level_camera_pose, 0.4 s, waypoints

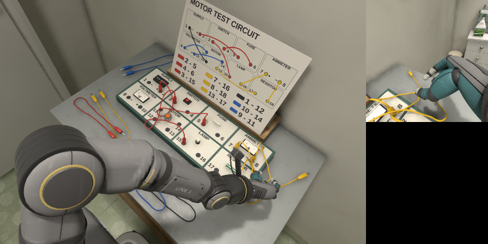R 252 613 220, 39 66 64, 85 0 -52, 12, tips 13 22 104, 13 57 105, 5 36 62. Base. Camera 744, 4 84 54, 100 -4 0
R563653305539566564585500448012t500500500i500500500m500500500 B500500500

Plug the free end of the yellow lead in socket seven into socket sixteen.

R593661311554567551569500427012m500500501
